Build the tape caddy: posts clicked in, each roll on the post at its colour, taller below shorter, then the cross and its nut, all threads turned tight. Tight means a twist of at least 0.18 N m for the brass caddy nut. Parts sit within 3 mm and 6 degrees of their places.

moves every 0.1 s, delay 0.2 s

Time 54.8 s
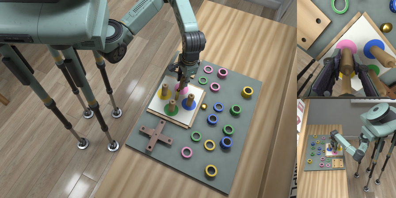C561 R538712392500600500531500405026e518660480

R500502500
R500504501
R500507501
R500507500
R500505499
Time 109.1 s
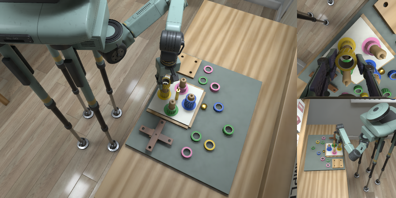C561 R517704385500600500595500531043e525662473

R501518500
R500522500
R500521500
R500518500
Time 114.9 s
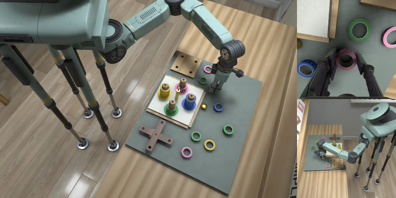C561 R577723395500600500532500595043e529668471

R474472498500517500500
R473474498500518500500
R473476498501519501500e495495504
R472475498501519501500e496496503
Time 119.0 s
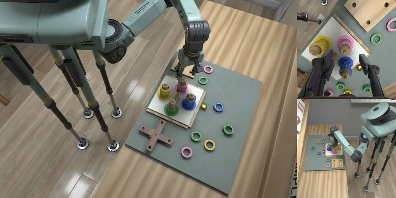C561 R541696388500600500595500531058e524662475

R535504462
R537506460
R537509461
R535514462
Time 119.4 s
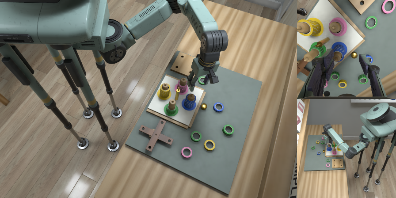C561 R556698373499600500595500531058e532660459

R534521463
R532526465
R532529466
R532529467
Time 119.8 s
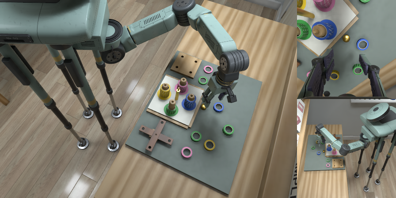C561 R568705359499600500595500531058e539664442

R532529467
R530528468
R524526474
R517522482
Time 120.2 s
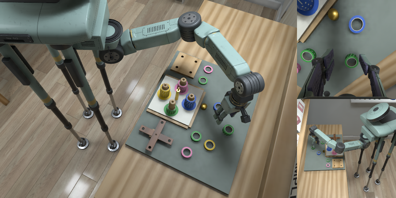C561 R581716345499600500595501531058e543670425

R509514491
hold
hold
R500500500500500500500
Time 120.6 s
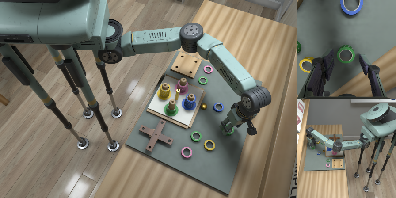C561 R586723340500600500595500531058e543674419

hold
hold
R499508500
R499516500
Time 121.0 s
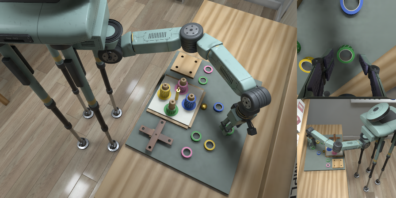C561 R586723340500600500595500531058e543674419

R500518500
R500514500
R500507500
R500502500
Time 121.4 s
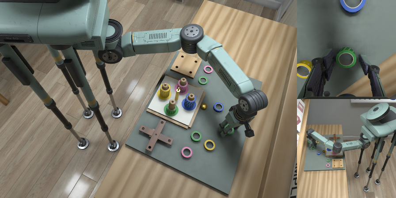C561 R586729340500600500595500531058e544677420

hold
hold
R500500500500500500481
hold
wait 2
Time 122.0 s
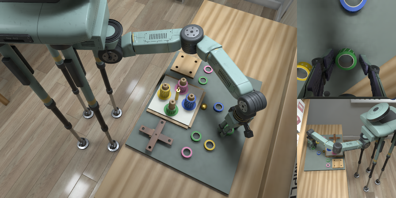C561 R586729340500600500595500531055e544677420

hold
hold
R498494501
R495484502
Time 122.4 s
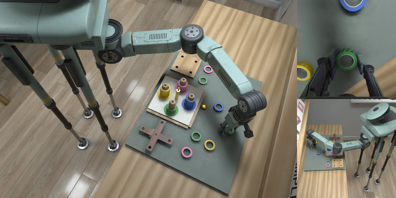C561 R586729340500600500595500531043e544677420

R484476506
R469473512
R458473516e496487530
R454472518
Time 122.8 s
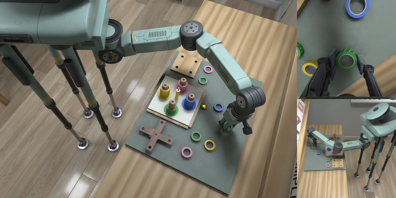C561 R576720344501600500595499531043e543672425

R453474518
R452473518
R451473519
R452472519
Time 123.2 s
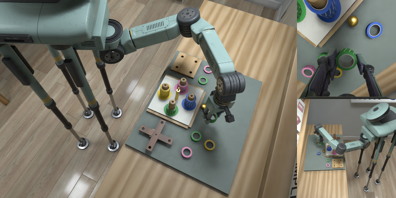C561 R559710350501600500595499531043e540666437

R453475519
R452478519
R452485518
R454494517
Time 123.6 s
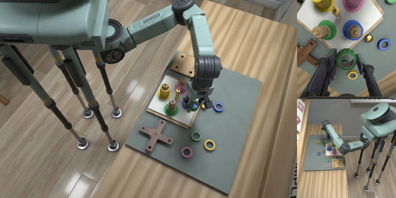C561 R539699358501600500595499531043e536658447

R465507513
R481517507
R493518502
R499510501
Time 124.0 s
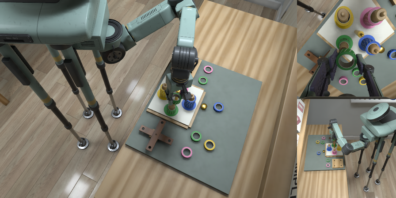C561 R524702364500600500595499531043e533657452

hold
hold
hold
R500504500
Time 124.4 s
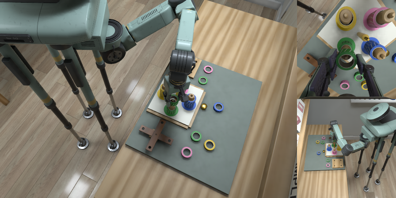C561 R524704364500600500595500531043e534658453

R499510500
R500519500
R500526500
R500526500
R500520500
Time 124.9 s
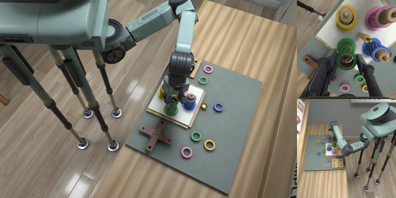C561 R524710364500600500595500531043e535661453

R500511500
hold
R500500500
hold
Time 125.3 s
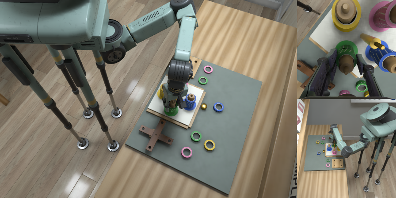C561 R524717364500600500595500531043e536663453

R500500500500500500515
hold
hold
hold
R500498500
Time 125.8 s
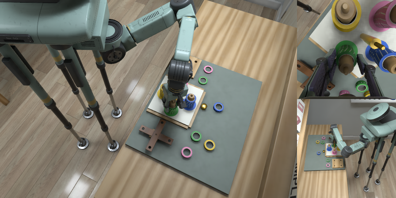C561 R524717364500600500595500531058e536664453

R500488500e500499499
R500476500
R500463500
R501457499
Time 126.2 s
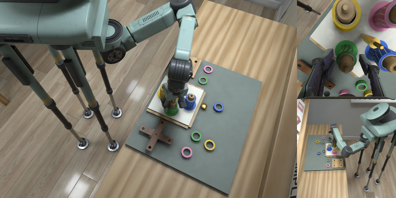C561 R524712364500600500595500531058e535662453

R505461493
R511474486
R519490477
R526503469
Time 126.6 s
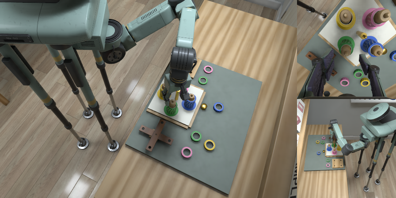C561 R526696361500600500595500531058e533656449

R527516467
R527527468
R526533469
R525534470
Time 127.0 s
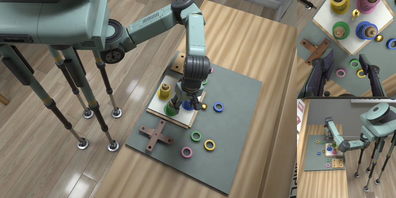C561 R536700350499600501595500531058e537658436

R524534471
R523534473
R516531480
R509525489
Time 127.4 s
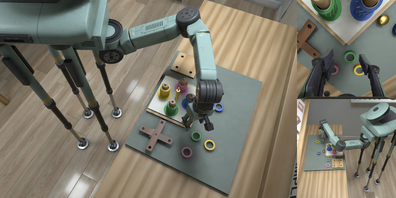C561 R546714337499600501595500531058e541665425

R503515496
R501506499
hold
hold
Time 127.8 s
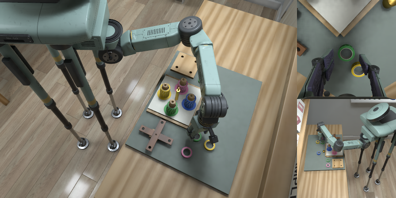C561 R550722333500600500595500531058e542668423

R500509501
R500517501
R500519501
R500513500
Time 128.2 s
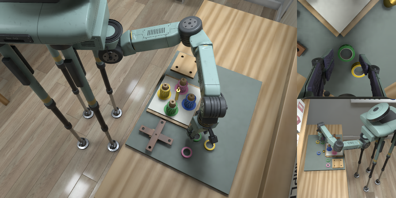C561 R550726333500600500595500531058e543670423

R500507500
hold
hold
hold
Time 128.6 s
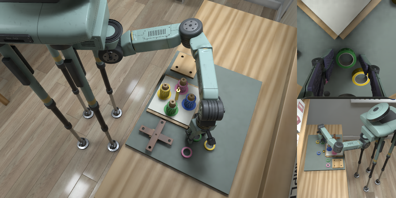C561 R550730333500600500595500531058e543672423

R500500500500500500481
hold
hold
hold
hold
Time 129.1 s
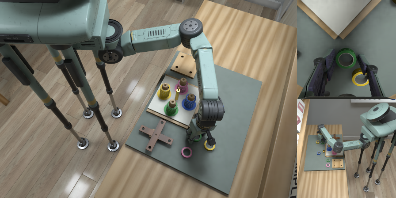C561 R550730333500600500595500531046e543672423

hold
R499493501
R499482501
R495472506
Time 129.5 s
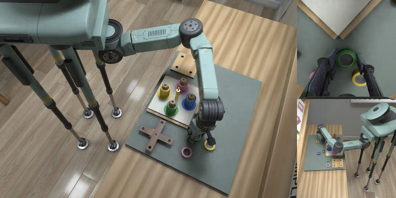C561 R550729333500600500595500531044e543671423

R488467515
R481466523
R476466529
R473466531e492485528
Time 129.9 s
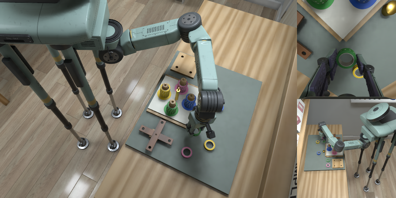C561 R545716339501600500595500531044e541664429

R473466532
R475470530
R476474529
R476484528
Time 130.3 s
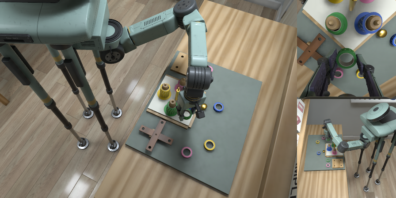C561 R533701353501600500595499531044e537658441

R476496528
R481508522
R490518512
R497518504
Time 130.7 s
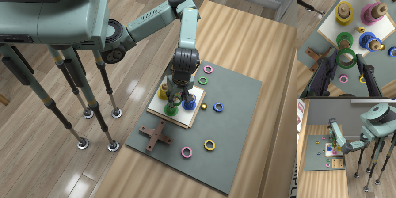C561 R524700364501600500595499531044e533656451

R500509500
hold
hold
hold
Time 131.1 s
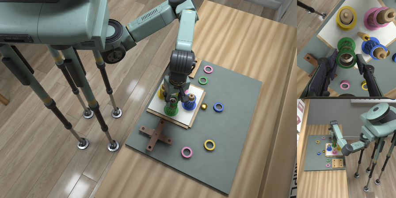C561 R524704364500600500595500531044e534658452

R500505500
R500510501
R501514501
R501515500
R500514500
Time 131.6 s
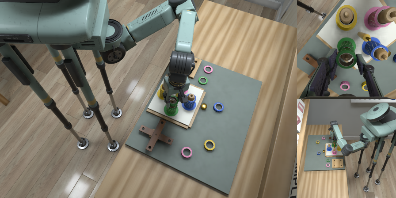C561 R524707364500600500595500531044e534660453

R499511500
R500506500
hold
hold
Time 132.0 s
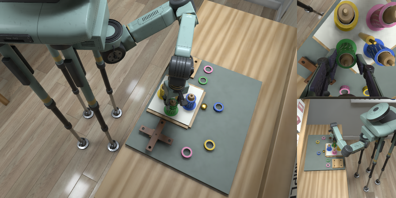C561 R524712364500600500595500531044e535662453

hold
R500500500500500500515
hold
hold
hold
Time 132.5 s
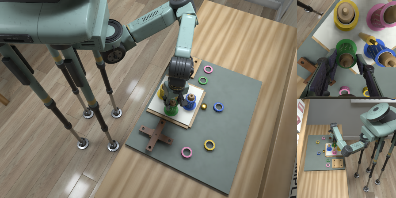C561 R524712364500600500595500531046e535662453

hold
hold
R500493500
R500480500
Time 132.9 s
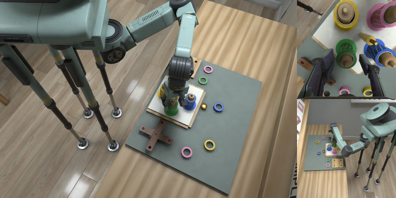C561 R524712364500600500595500531059e535662453

R500468499
R501461496
R503467487
R507482475
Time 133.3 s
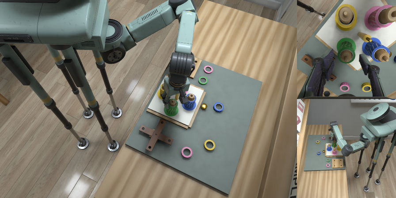C561 R524703364500600500595500531059e533657452

R511501464
R513515457
R513523454e511510458
R513526454
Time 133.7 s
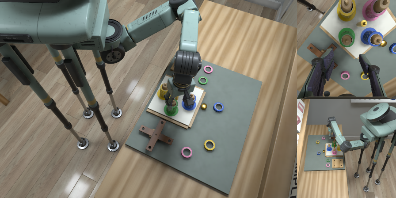C561 R528698350500600501595500531059e535654438

R513528453
R513527454
R513527454
R513527456
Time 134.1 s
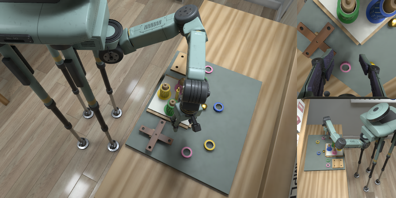C561 R533708333499600501595500531059e539660419

R510526467
R505526480
R502520492
hold
